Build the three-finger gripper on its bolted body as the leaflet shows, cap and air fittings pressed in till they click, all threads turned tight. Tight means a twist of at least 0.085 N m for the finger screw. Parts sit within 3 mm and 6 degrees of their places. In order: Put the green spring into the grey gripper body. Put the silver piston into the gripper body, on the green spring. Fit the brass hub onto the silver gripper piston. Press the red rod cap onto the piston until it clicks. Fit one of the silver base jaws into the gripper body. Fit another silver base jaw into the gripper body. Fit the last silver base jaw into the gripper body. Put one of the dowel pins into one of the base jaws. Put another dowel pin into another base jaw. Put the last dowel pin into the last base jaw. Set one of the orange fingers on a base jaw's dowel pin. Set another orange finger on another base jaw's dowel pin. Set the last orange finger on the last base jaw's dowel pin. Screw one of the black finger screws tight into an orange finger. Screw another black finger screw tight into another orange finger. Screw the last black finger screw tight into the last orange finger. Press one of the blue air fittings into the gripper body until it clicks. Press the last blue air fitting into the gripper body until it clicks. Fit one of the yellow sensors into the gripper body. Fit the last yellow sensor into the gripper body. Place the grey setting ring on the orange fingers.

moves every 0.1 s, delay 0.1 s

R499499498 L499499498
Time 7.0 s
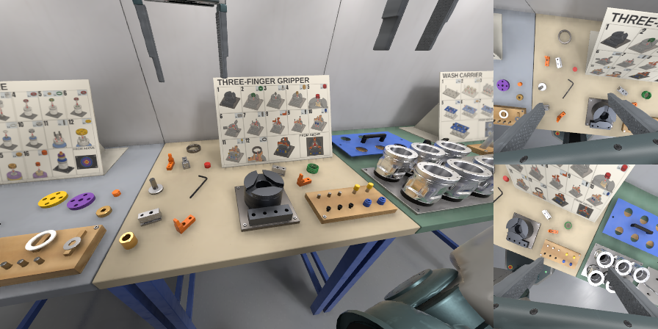C534 R576496352500600500591500541128e613470287 L470510359500600500591500541128e445477285

R499497498 L499498498
R499494498e500496502 L500495498e502498502
R500489499e500490502 L500490498e502492502
R500483499e500484502 L500483498e501485502
R500478498e500479502 L499477498e501480502
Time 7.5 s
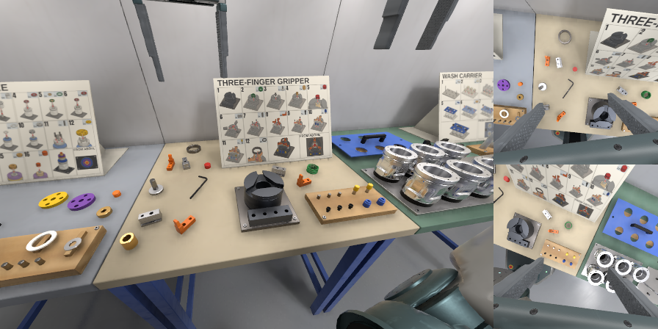C534 R576496352500600500591500541128e613470287 L470510359500600500591500541128e445477285

R499472498e499475502 L499472498e503478503
R499467498e497472502 L499468498e506478505
R499467499e497472502 L500468498e506478505
R499468499e497472502 L500469498e505478505
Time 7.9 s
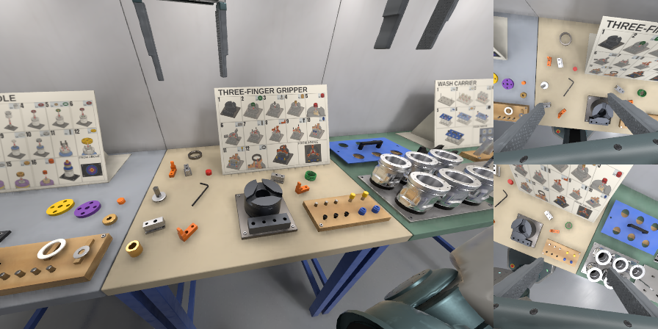C534 R576496352500600500591500541128e613470287 L470509359500600500591500541128e445477285

R499471499e499473502 L499471499e503477504
R499472498e500473502 L499472499e502476503
R500472498e500473502 L499472498e501475502
R500471498e500473502 L499472498e502475502
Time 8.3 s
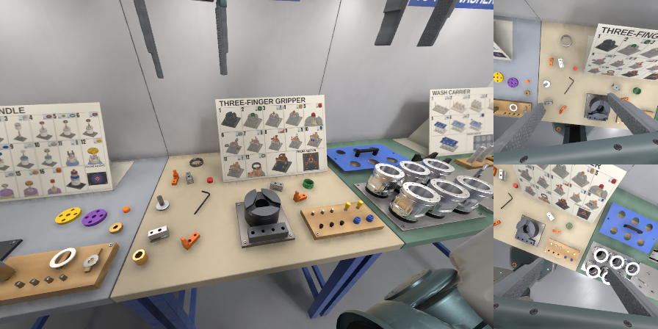C534 R576495352500600500591500541128e612469287 L470508359500600500591500541128e446478286

R500472498e500473502 L499473498e501475502
R499472498e500473502 L499472498e502475502
R499472498e500473502 L500472498e502475502
R499470499e499473502 L499471498e502475503
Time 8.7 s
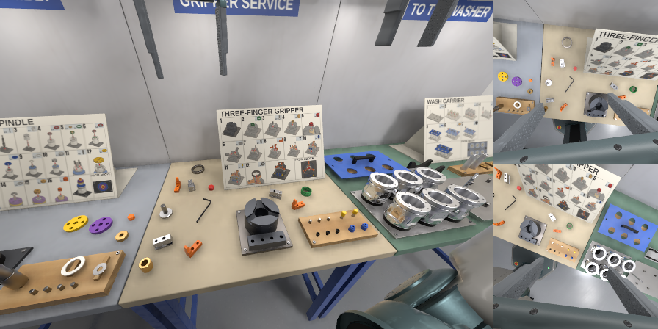C534 R576495352500600500591500541128e612469287 L470509359500600500591500541128e446477286

R500471498e500473502 L500473498e501475502
R500472498e500473502 L499473498e501475502
R499473498e500473502 L499473498e501475502
R499471498e499473502 L499470498e503476503
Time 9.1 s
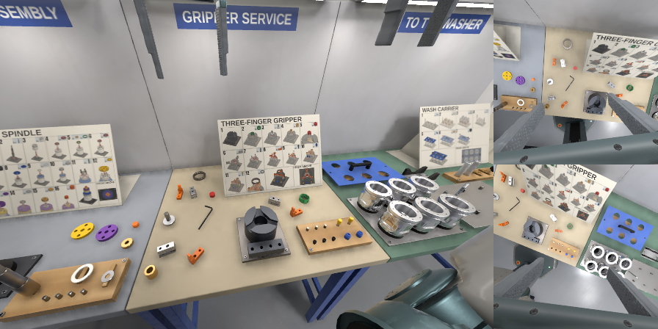C534 R576495352500600500591500541128e612469287 L470509359500600500591500541128e446477286

R499471499e499473502 L499471498e502475503
R499471498e499473502 L499471498e502475503
R499472498e500473502 L499473498e501474502
R499471498e499473502 L500471498e502475502
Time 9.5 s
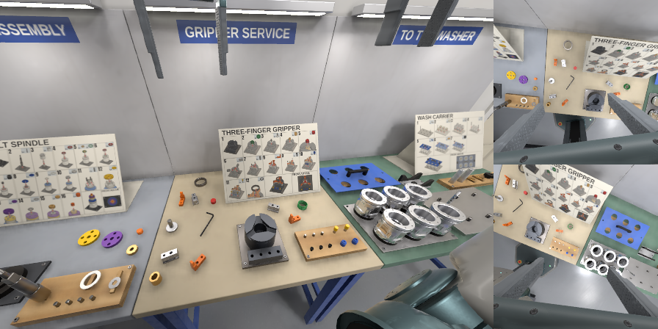C534 R576495352500600500591500541128e612469287 L470509359500600500591500541128e446477286

R500471498e499473502 L500472497e502475502
R500472498e499474502 L500472497e502476502
R500475498e501475502 L499476497e500475501
R499479498e503477502 L499480498e496474500
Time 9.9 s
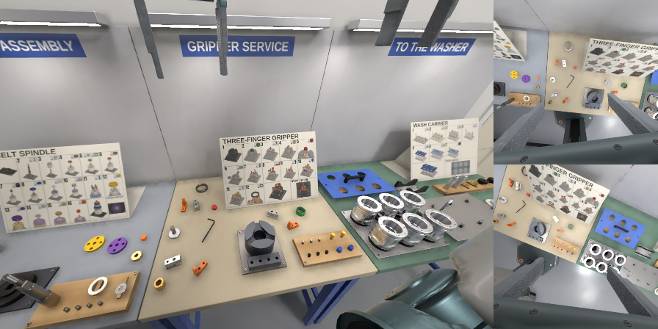C534 R576495351500600500591500541128e612469287 L470509359500600500591500541128e446477285

R499485499e503483502 L499486498e497481500
hold
hold
hold
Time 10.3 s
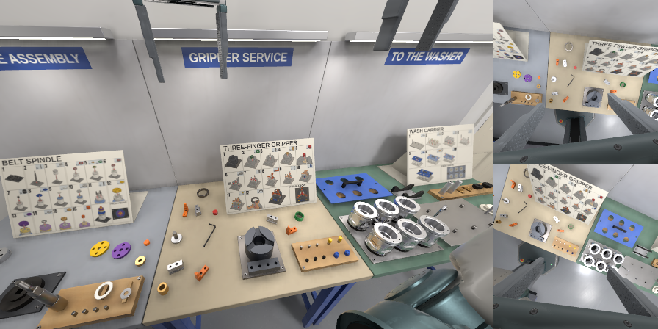C534 R576497352500600500591500541128e613470287 L470510359500600500591500541128e445477285

hold
hold
R499498497 Le496506507
Le493509509
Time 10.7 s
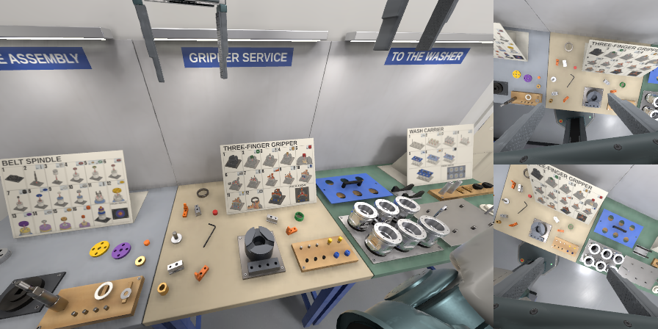C534 R576497352500600500591500541128e613470287 L470510359500600500591500541128e445477285

Le492511511
hold
Le497508508
hold
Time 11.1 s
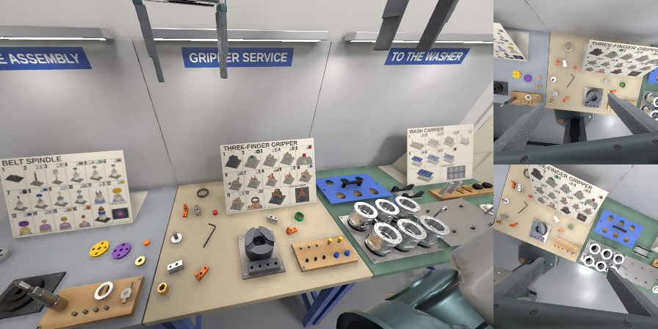C534 R576496352500600500591500541128e613470287 L470510359500600500591500541128e442479287

hold
hold
hold
B500499499
B497495490
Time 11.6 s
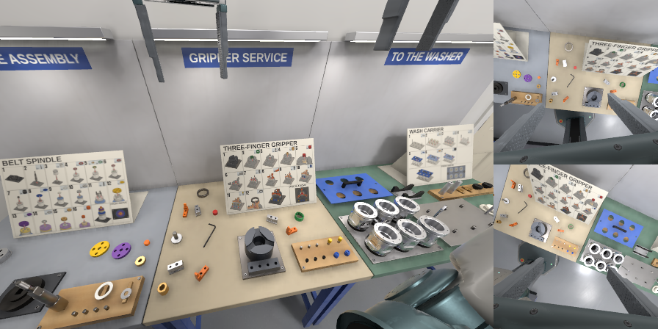C534 R576497351500600500591500541128e613470287 L470510359500600500591500541128e441479288

B491486473
B484477454
B479470442
B477468436
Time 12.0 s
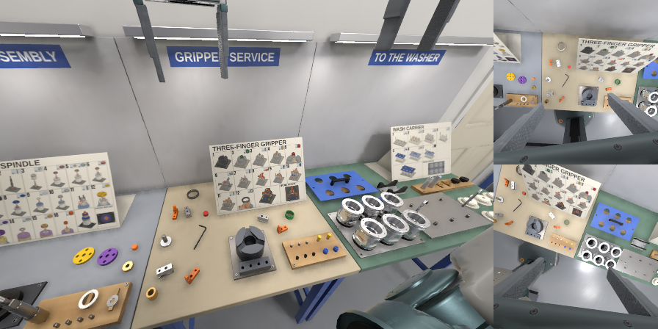C534 R577496351501600499591499541128e616470286 L471511359501600500591499541128e444479287

B478469439
B482474449
B488483466
B495493484
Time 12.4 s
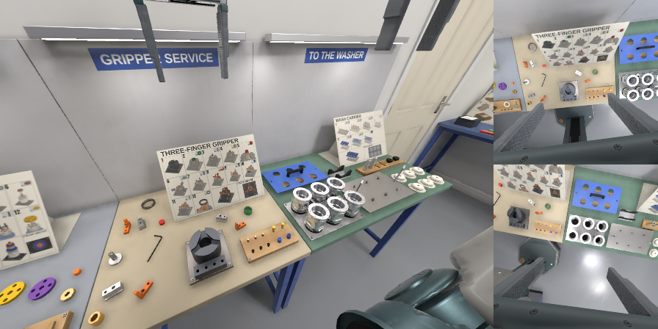C534 R576497351499600500591501541128e611470287 L470510359499600500591501541128e439479288

hold
hold
hold
hold
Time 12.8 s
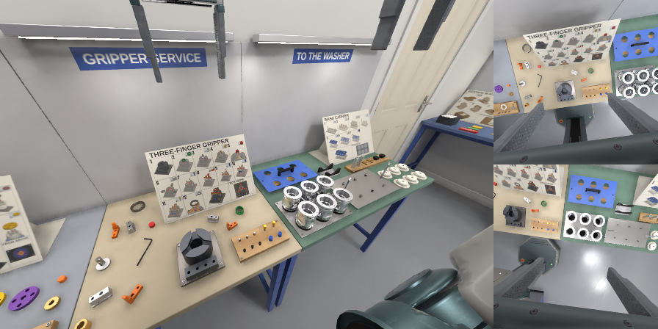C534 R575496352500600500591500541128e613470287 L469510359500600500591500541128e441480288

hold
hold
hold
hold
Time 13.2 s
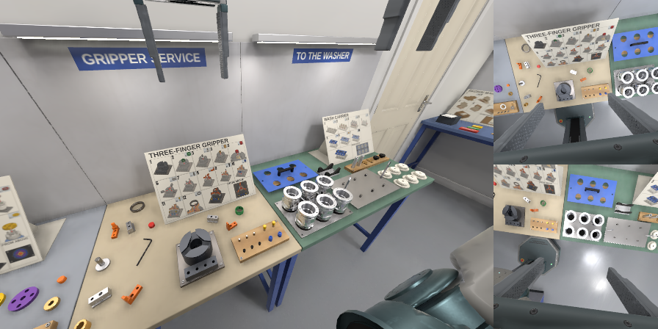C534 R577497351499600500591501541128e613470287 L470510359500600500591501541128e440479288

hold
hold
hold
R489507501500500500460e501505511 L490504490501497500460
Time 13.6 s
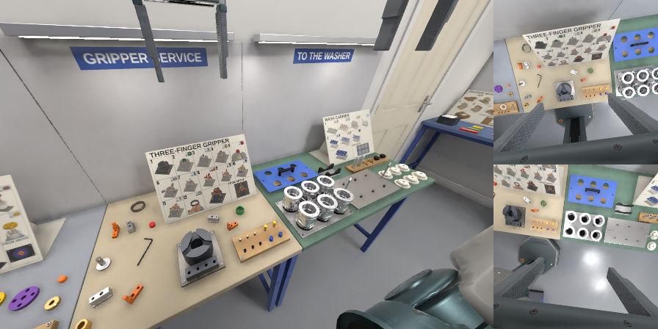C534 R576496352500600500591500541128e614470287 L470510359500600500591500541128e441480288

R475516505501500500460e500506517 L478510481501493499460
R461530508500500500460e499507522 L464519471501488499460
R455538509501500500466e501511527 L458527466500485499460
R455546509e500512528 L457533463500482499460
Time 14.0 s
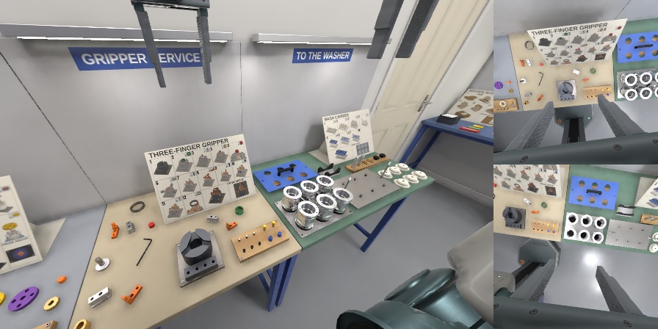C534 R570501353500600500591500541076e613471290 L464513355500600501588500547084e428475282

R458551510 L460536463500481499487
R460553511500500501500 L461538464500479499500
R460553510e494512532 L461539464500478500500e453497467
R460553510e493513534 L460540465499478500500e458498467
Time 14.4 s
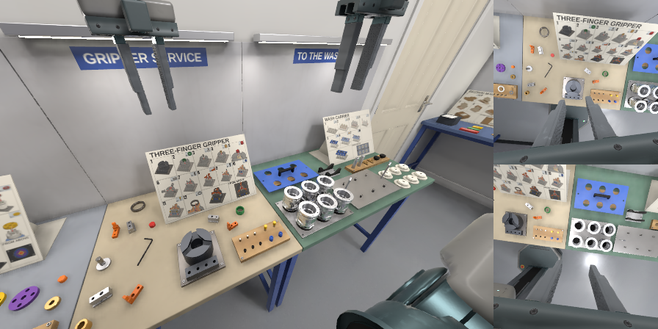C534 R556518357501600500591499541054e613474299 L451526343500600501576499565040e408472270

R460554509e493518538 L460540466499478499500e462499468
R462555509e490517538 L461541467499477499500
R462556509e486515536 L462541467500477499500
R462556509 L464541468500477500500
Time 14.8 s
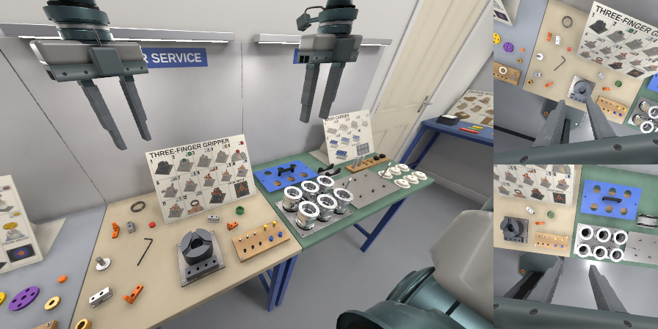C534 R543537361501600500591499541054e610479310 L438540332501600501556499583040e394471258

R463556509 L464541468500477500500e465512476
R463556508e478515537 L464541469499477500500e461519481
R464556509e477518539 L464542469499477500500e454529484
R464557509e474520539 L465543470499477500500e457530483
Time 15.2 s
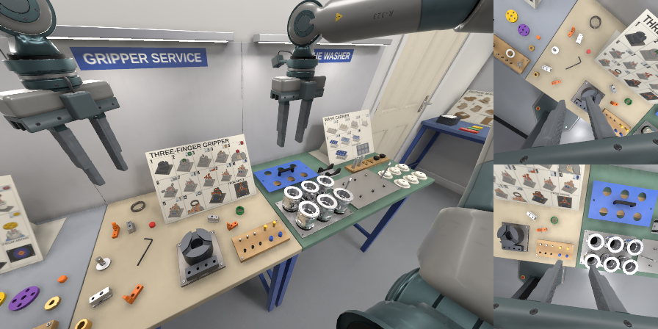C534 R530556364501600500591499541054e603482321 L425554322500600501532499595040e382474248

R465557509e473524539 L466544471500477500500e456534482
R466558508e471524538 L466545470500477500500e460533480
R467558508e471530540 L466546469500478500500e458539481
R467559508e470532539 L466548470500478500500e458544481
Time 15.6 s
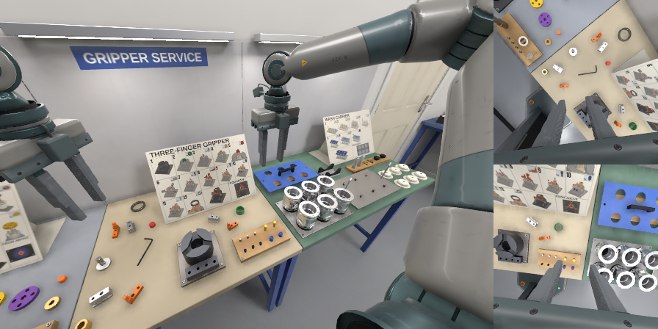C534 R519575367501600500591500541054e594489334 L414569312500600501505499600040e368484241

R469556508e469530535 L468546472500479500500e461545482
R478540506 L478533481500485500500
L489516489
hold
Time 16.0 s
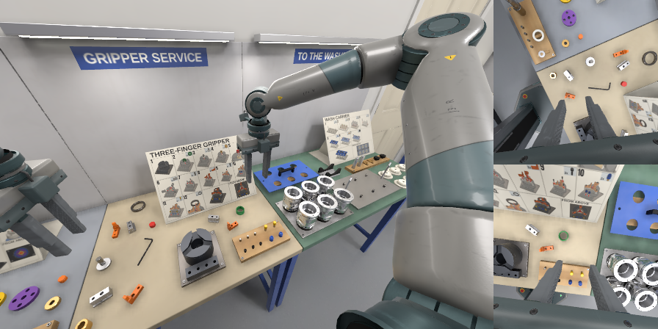C534 R508594370501600499591500541054e585498346 L403585303501600501481499598040e355498234

hold
R502499499
hold
hold
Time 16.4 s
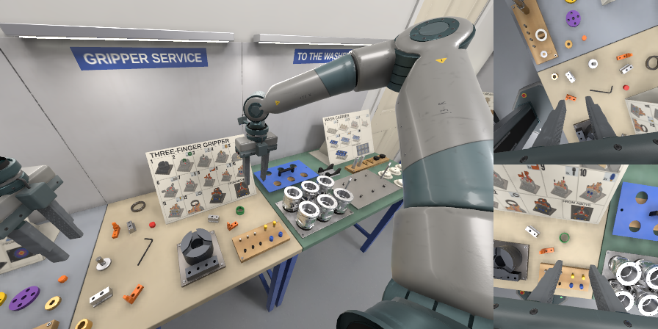C534 R507596371500600500591500541054e584499346 L402586302500600501479499598040e354499234

hold
L500499499
R500498499
hold
hold
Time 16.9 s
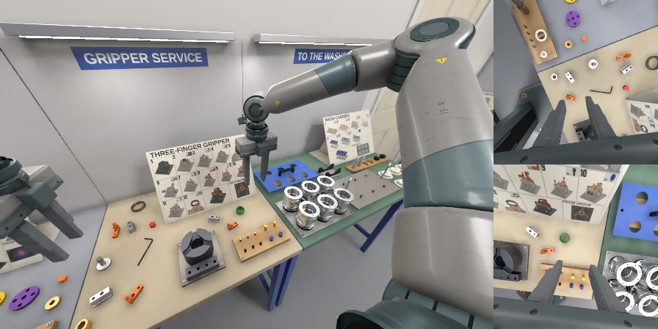C534 R507596371500600500591500541054e584499346 L402586303500600501479499598040e354499234

hold
hold
R491519501 L490516491500494500500e488519495
R482540504 L481533483500488500500e478534487
R474557506 L474548477500483499500e471549481
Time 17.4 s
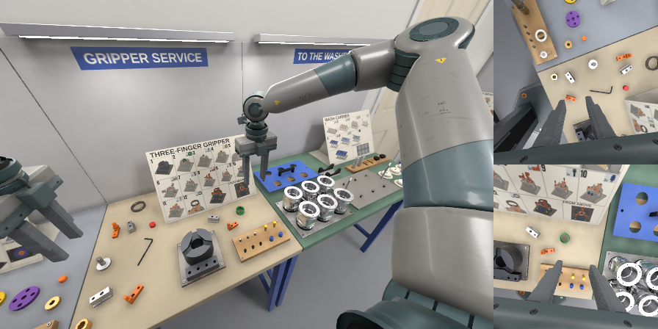C534 R507596371500600500591500541054e583499347 L402586302500600501478499598040e353500234

R471561507 L474549478500484499500e474548481
R474560506e465536525 L480542482500487500500e481539486
R479557505e474545525 L487531487500491500500e489526492
R485547504e484545521 L495518492500494501500
